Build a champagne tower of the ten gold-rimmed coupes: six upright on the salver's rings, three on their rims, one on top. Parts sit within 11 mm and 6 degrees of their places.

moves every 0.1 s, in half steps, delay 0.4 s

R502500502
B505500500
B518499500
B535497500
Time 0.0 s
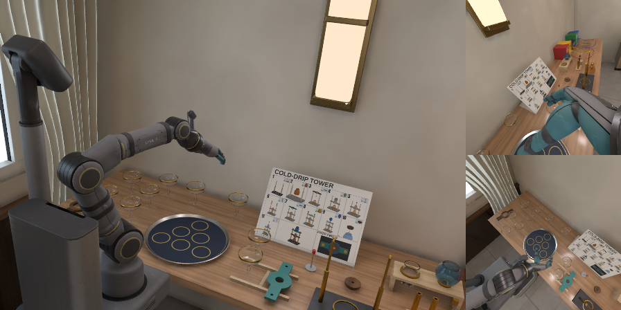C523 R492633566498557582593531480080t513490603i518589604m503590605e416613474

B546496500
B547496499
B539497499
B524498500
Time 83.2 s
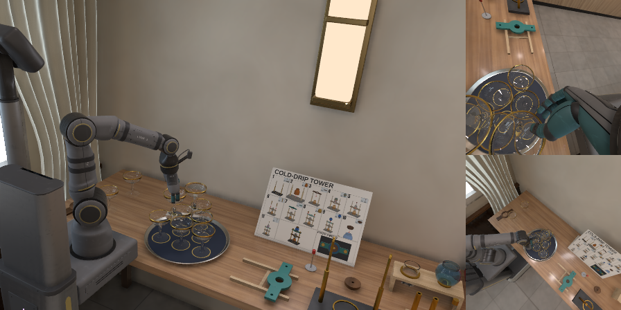C523 R462684584499582558519557420020t512523604i517556605m503556605e393608536

R439526611496476496500
R441538609496476494500
R441542609496474494500
R441544609498474492500
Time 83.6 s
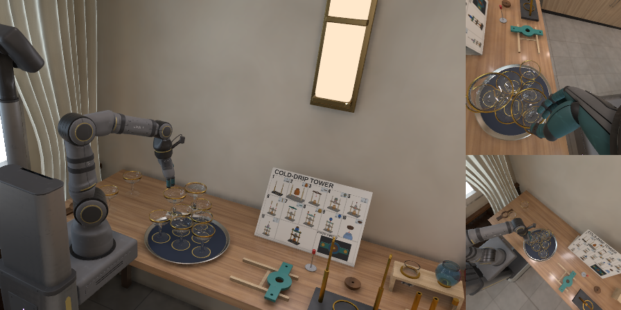C523 R454677598495583555528554421020t512523604i517556605m503556605e393608537

R441544607498474492500
R441546607498474492500e573528571
R441546607498472492500e570536581
R441546607498474492500
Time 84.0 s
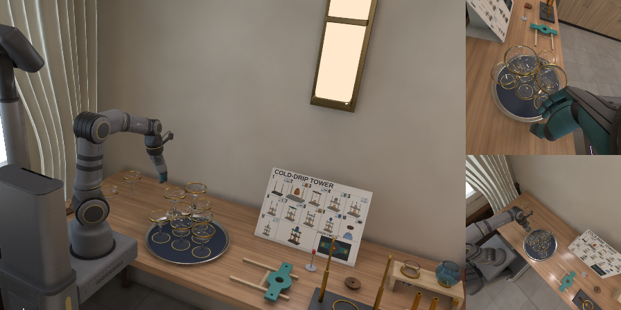C523 R443684617490585551542550424020t512523604i517556605m503556605e402609542

R441544607500474492500
R441546607500474492500
R441546607500476494500
R441546607500478494500
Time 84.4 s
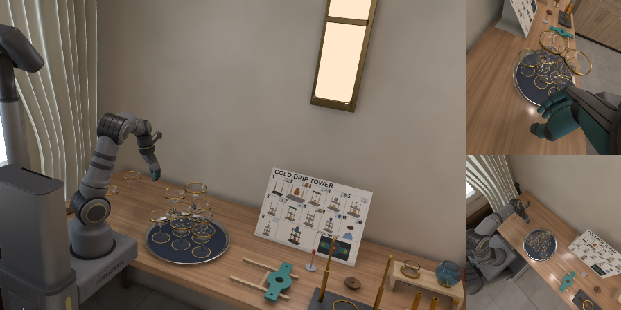C523 R432692636487587547556546431020t512523604i517556605m503556605e415613555

R443544605500478494500
R446542597500482494500
R454536584502484494500
R465528564502490496500
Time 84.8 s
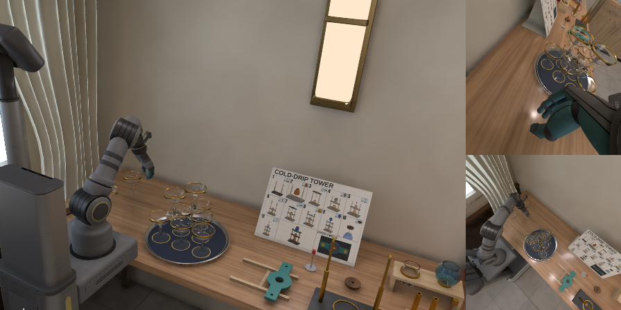C523 R421700655483588544568543440020t512523604i517556605m503556605e419623572

R478518543502494498500
R491508522
hold
hold
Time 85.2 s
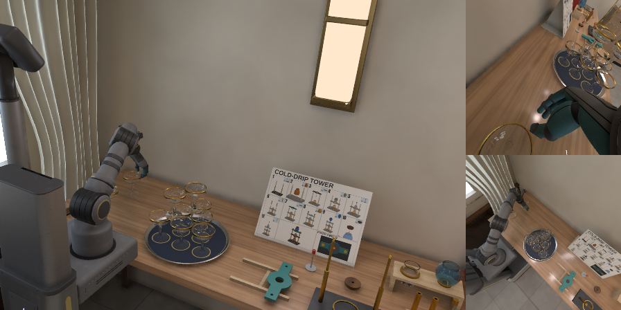C523 R411707671482589541575540447020t512523604i517556605m503556605e415637587

R502498500
hold
R502500500
R506510498
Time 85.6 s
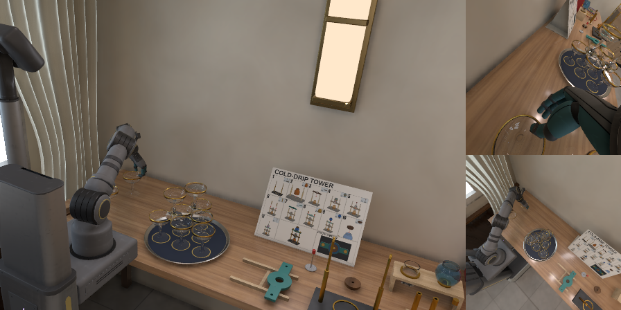C523 R409709675481589541576540449020t512523604i517556605m503556605e411642592

R508522498500498498500e508510504
R504542500
R498554504
R492550504
R494536504
hold
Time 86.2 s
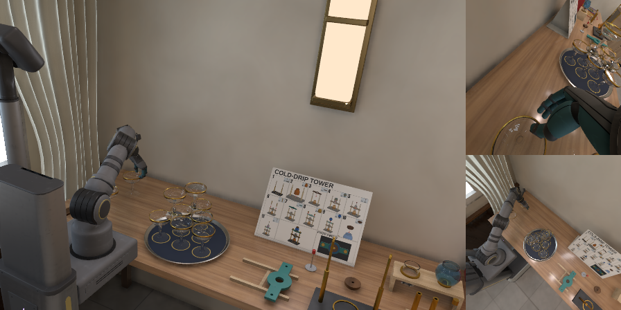C523 R410711675482589541577539449020t512523604i517556605m503556605e412643592

hold
hold
hold
hold
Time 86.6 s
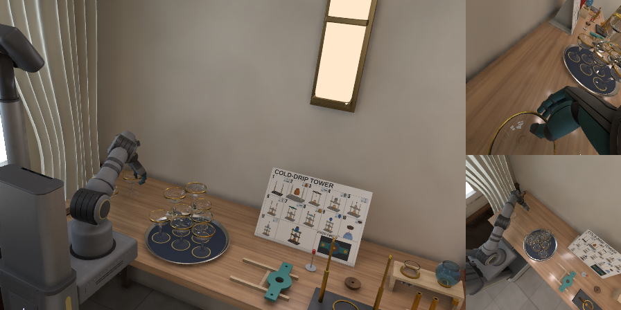C523 R409720676482589541577539450020t512523604i517556605m503556605e411647594

hold
R502498498
hold
hold
R502500498
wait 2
Rt500503500i500498500m501497500
Rt500505500i500496500m501495500
R502498498500500502500t500505500i500496500m500495500
Rt500505500i501495500m500495500
Rt500504500i501495500m500495500
R502498500502500502500t500504500i500495500m500495500
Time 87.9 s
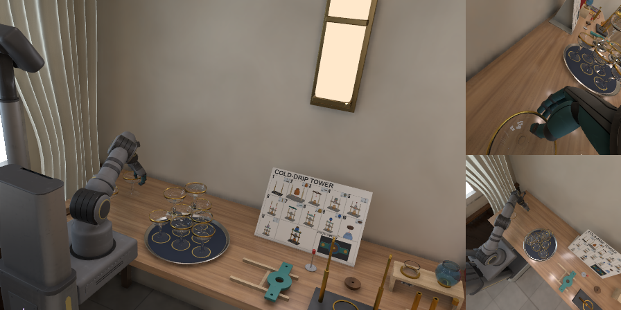C523 R409720676482589541577539450019t512524604i517556605m503555605e412647594

Rt500504500i500495500m500495500
Rt500505500i500495500m500495500
R500500500502498502500t500501500i500495500m500496500
R500498500502498504500t500503499i500499499m500499499
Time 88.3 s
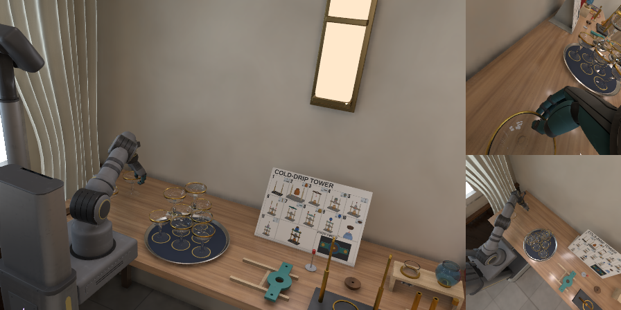C523 R409720676481589541577540450007t513529605i518550605m504549605e412647594

R502490498509496512500t501507497i499497498m500498498
R506474496513496517500t501512496i499496498m500497498
R513450485513500515500t501512496i499495498m500496498
R523426471508504510500i500494498
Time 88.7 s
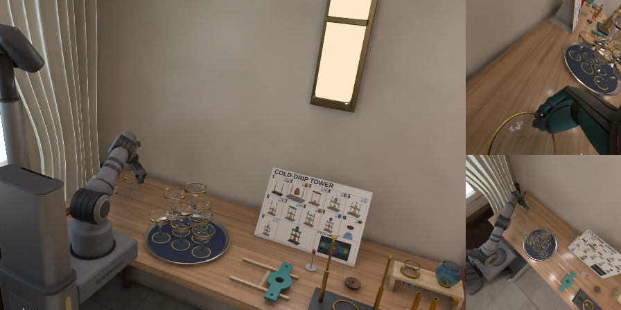C523 R409720676480589542577541450001t513532605i518545606m503545606e412646593

R532408454502508504500e523436445
R541398442500512502500e523432437
R547396436500516502500
R551396432500518502500
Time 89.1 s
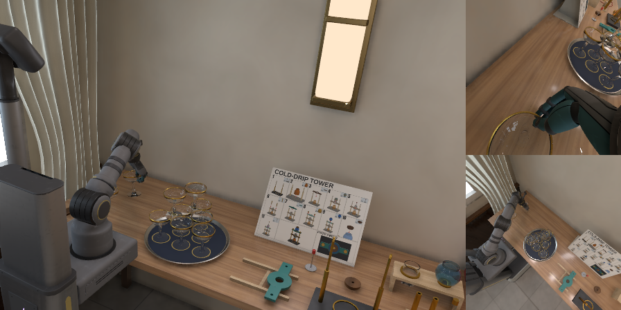C523 R409716675473584547574549454000t513533604i517545605m503545605e416642590

R551398430500518500500
R553400426500520500500
R555404423500520502500
R556408419500522502500
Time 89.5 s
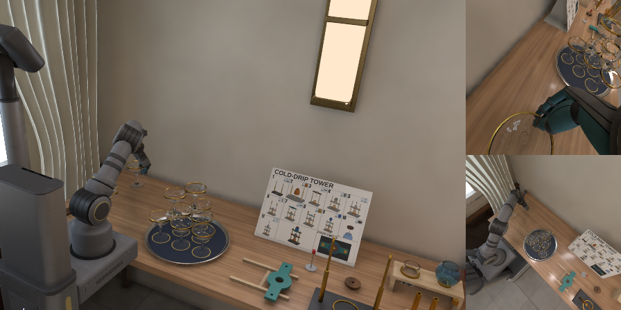C523 R416700667475583550570551450000t512533605i518545605m503545605e420630579

R560416415498522502500
R564424411498522502500
R568434407500524502500
R572444405500524502500
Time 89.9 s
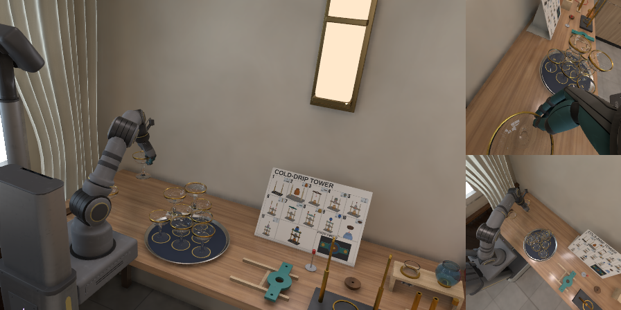C523 R425682654481582553563552443000t512533605i518545605m503545605e419619565

R574456401500524502500
R573466399500524502500
R575474396500524502500
R577478396500524502500
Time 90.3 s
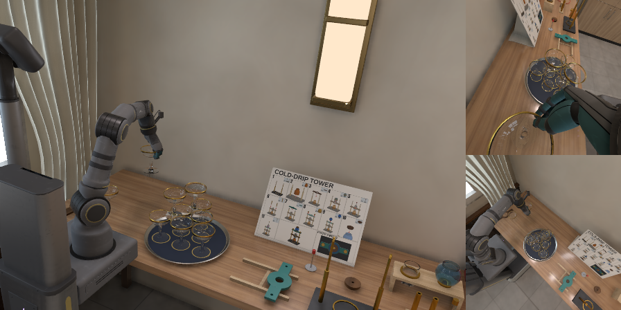C523 R436669639487582555555552435000t512533605i518545605m503545605e412612552

R577480396500524502500
R577480398500524502500
R575480398500524500500
R577480398500524500500
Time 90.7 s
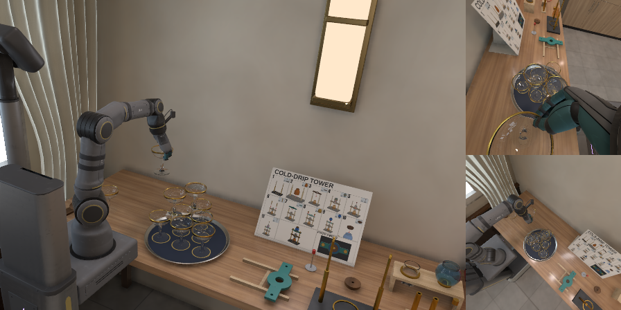C523 R449662622495582557544553428000t512533605i518545605m503545605e403609543

R577480398502524500500
R577482398502522500500
R575490398500522500500
R574502403500520502500
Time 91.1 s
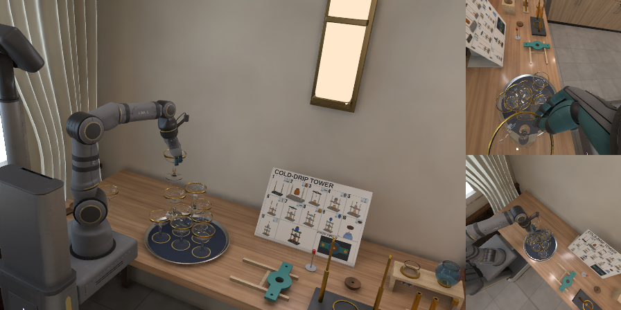C523 R463659604502582558533554423000t512533604i518545605m503545605e397608539

R564526417500518502500
R549552436500516500500
R528582461500516500500
R509604482500516500500
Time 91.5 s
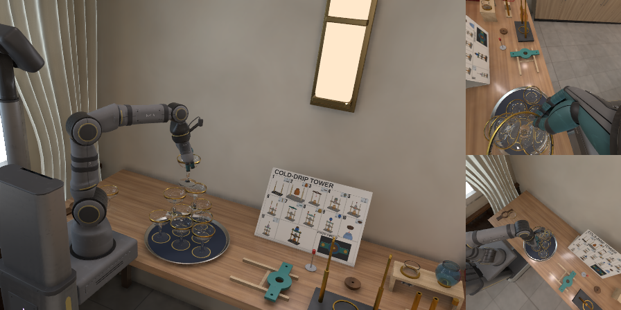C523 R476656586510581558522555419000t512533604i518545605m503545605e397608538

R500610494502514500500
R494604500502512500500
R496580500500508500500
R498554502500506500500
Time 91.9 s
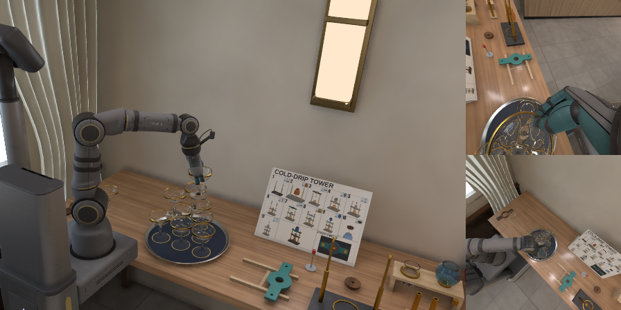C523 R486664573515581557513555418000t512533604i518545605m503545605e401608538

R498528500
hold
R500502500
hold
